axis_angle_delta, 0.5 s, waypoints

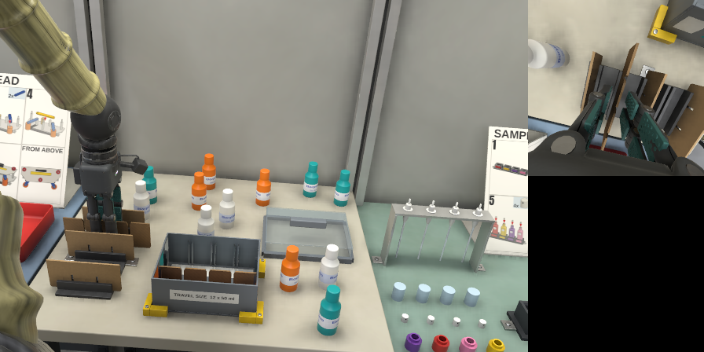R 691 -347 61, 0 0 -100, -92 38 0, 26. Camera -192 -316 639, 81 -34 -47, -35 -93 7

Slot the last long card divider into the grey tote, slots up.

position: 0.1 0.0 0.0; rotation: -0.43 -0.50 -0.75 0.5; gripper: 0.0
